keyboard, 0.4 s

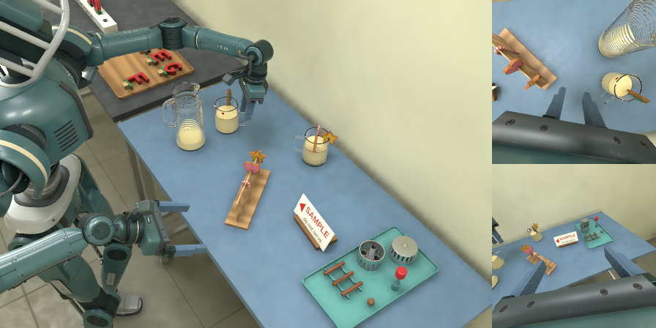R -119 886 651, 84 43 33, 37 -1 -93, 110. L -1 989 1157, -18 98 -6, -25 1 97, 33. Base. Camera 1176, 0 72 69, 100 0 0

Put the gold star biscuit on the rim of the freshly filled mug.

L> d16 f6 s47 i1 e16 l2
